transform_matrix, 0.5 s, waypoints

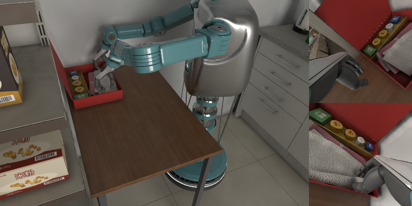R 631 -95 49, -24 -4 -97, 96 17 -24, 22, tips 15 28 124, 21 65 126, 4 65 125. L 524 203 132, -16 -6 -99, -92 -35 17, 22, tips 15 -28 125, 21 -66 126, 4 -66 126. Base. Camera 222 1132 827, 6 -77 -63, -99 -11 4
right matrix: -0.174 0.955 -0.240 0.631 0.985 0.169 -0.042 -0.095 0.000 -0.243 -0.970 0.049; gripper: 0.022; thumb: 0.015 0.028 0.124; index: 0.021 0.065 0.126; middle: 0.004 0.065 0.125
left matrix: 0.352 -0.922 -0.160 0.524 -0.936 -0.346 -0.065 0.203 0.005 0.172 -0.985 0.132; gripper: 0.022; thumb: 0.015 -0.028 0.125; index: 0.021 -0.066 0.126; middle: 0.004 -0.066 0.126
base: 0.000 0.000 0.000

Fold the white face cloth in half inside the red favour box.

right matrix: -0.174 0.955 -0.241 0.628 0.985 0.169 -0.042 -0.096 0.001 -0.244 -0.970 0.049; gripper: 0.000; thumb: 0.015 0.035 0.124; index: 0.021 0.054 0.125; middle: 0.004 0.055 0.125
left matrix: 0.352 -0.922 -0.160 0.524 -0.936 -0.346 -0.065 0.203 0.004 0.172 -0.985 0.132; thumb: 0.015 -0.028 0.124
